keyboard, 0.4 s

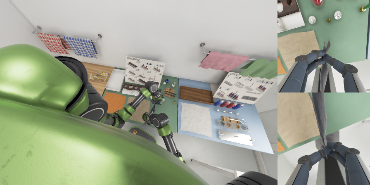R 66 787 140, 0 100 0, 87 0 -50, 0, tips 0 8 139, 12 16 145, -12 17 145. L 149 787 301, 0 100 0, 87 0 -50, 0, tips 0 7 141, 12 -2 144, -12 -2 144. Base. Head 30 63. Camera 959, 0 89 46, 100 0 0

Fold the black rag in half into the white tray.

R> d1 L> d1 B 22 107 5.4
